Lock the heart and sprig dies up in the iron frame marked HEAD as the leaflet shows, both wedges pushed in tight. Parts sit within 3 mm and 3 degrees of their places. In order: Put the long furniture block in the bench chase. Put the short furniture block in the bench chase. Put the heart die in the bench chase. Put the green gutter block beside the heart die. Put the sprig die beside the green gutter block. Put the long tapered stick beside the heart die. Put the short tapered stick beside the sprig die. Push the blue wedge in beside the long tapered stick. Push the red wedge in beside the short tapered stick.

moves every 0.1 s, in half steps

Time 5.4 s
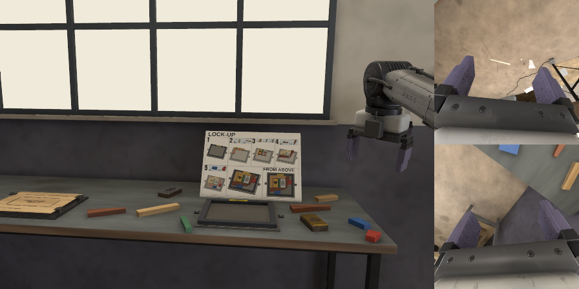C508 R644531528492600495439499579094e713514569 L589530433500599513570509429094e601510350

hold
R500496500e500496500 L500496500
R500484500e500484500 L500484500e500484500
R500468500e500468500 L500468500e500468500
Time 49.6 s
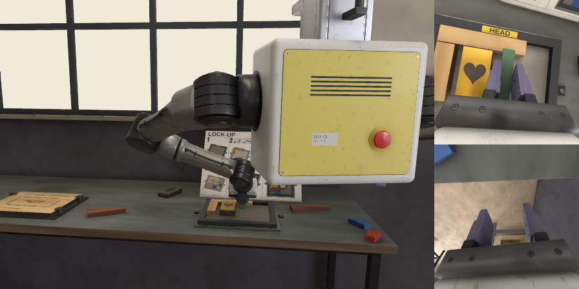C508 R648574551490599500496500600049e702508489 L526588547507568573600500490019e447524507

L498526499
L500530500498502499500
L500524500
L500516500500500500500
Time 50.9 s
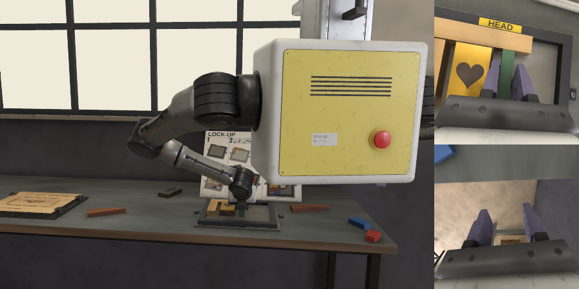C508 R648574551490599500496500600049e702508489 L525595548508568573599499490024e449528506

L500480500
L496458502
L481442511500502500500
L463438525500506500540
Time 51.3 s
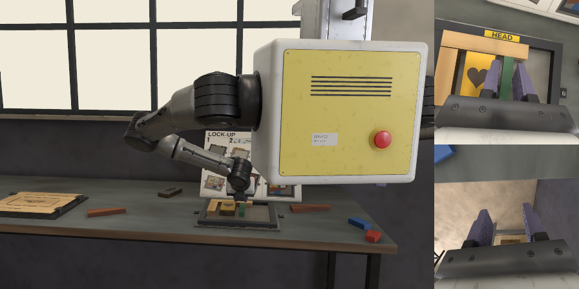C508 R648574551490599500496500600049e702508489 L524587549508568573599499489024e446523506

L441444541503510500540
L423456552503512500540
L413470557503512500540
L411478560503512500539
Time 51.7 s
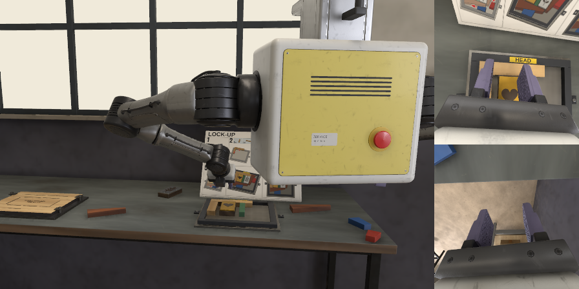C508 R647574551490599500496500600049e702508489 L507577561515567573598500480045e434511499

L411486560501512498500
L411490560501512498500e471458472
L409496559503512500500e480464480
L409498559503514500500e485470483
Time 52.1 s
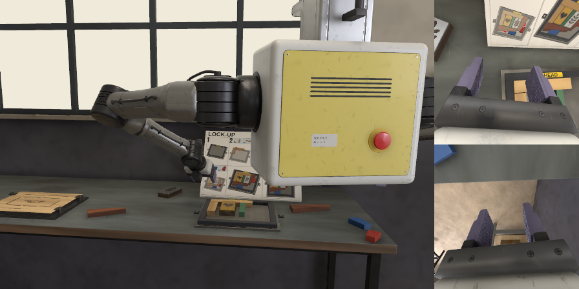C508 R648573551490599500496500600049e702508489 L487575574522566572596499471070e427503492

L409502559503514500500e493478492
L411506560503512500500
L412510559501512498500
L412516559500512500500
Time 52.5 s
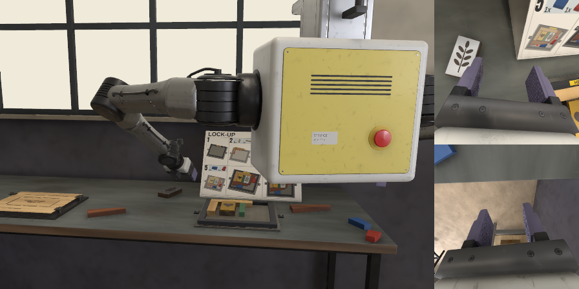C508 R648574551490599500496500600049e702507489 L468577586530564570593499462070e428498493

L412520559503512500500
L419526556503512500500
L436538541503512500500
L454540530503510500500
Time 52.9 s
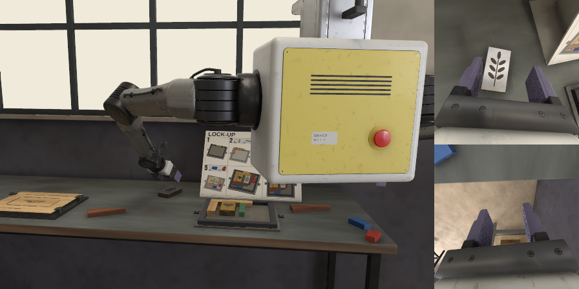C508 R647574551490599500496500600049e702507489 L452583597536563569589500454070e434501501

L476530515500506500500
hold
hold
hold
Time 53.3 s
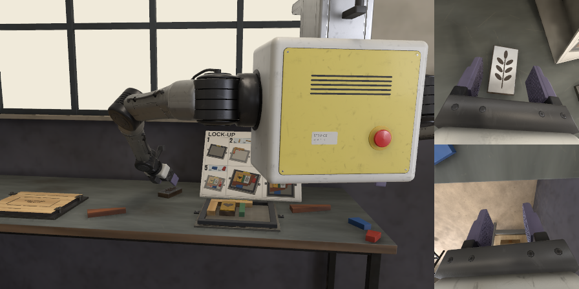C508 R648574551490599500496500600049e702507489 L450586598537563568588499452070e437506503

L508520516e511534506
L515538529e529554518
L516546525e534554518
L509538517502498501500e529540515
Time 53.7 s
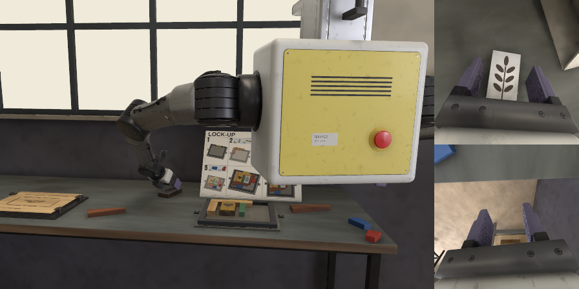C508 R648574551490599500496500600049e702507489 L453593603537563568588499452070e442514506

L502530507
L499518502
L500508500
hold
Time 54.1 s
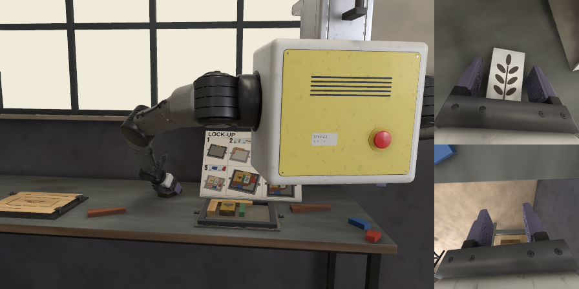C508 R648574551490599500496500600049e702508489 L453596603537563569588500453070e444518507

hold
L500500500500500500460
L500500500500500500460
L500500500500500500460
hold
L500502500500500500460
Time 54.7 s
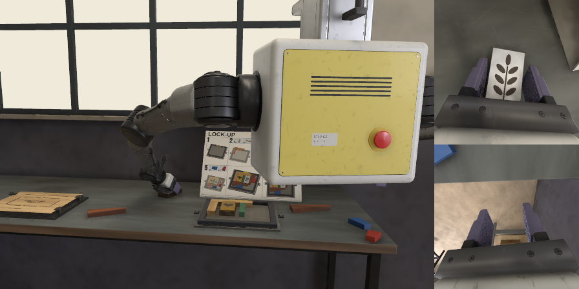C508 R648574551490599500496500600049e702508489 L453596603537563569588500453058e444518507

L500502500500500500460
L500502500500500500490
L500502500500500500490
L500502500500500500490
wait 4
L500488500
L502474497
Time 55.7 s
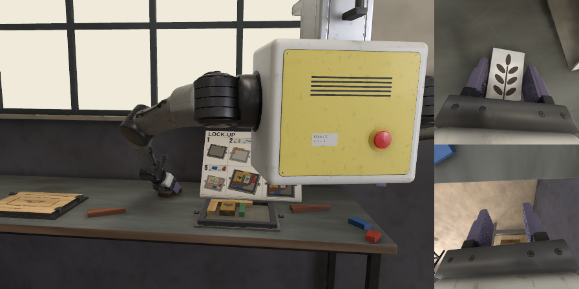C508 R648574551490599500496500600049e702508489 L453595603537563569588500453055e444518506

L517460481
L536456460500496500500
L555464441500492500500
L571476431501490498500
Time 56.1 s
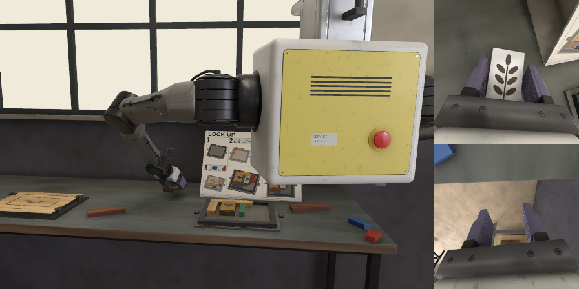C508 R647574551490599500496500600049e702508489 L462587594533563570590501457055e435508500

L578484428501490498500
L580488428498490499500
L580488433498490499500
L583490435500490500500e483534469
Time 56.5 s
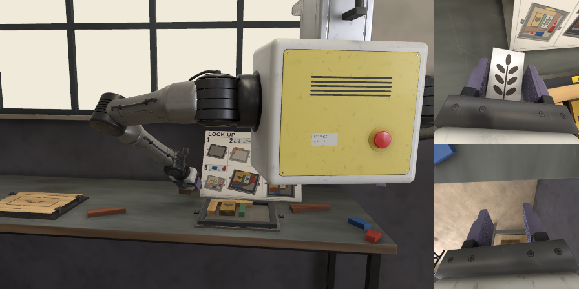C508 R648574551490599500496500600049e702508489 L479585579528563573593500464055e427509491

L584494436500490500500e491538478
L584496436500490500500e504532495
L586496440501490498500
L588498444501490498500
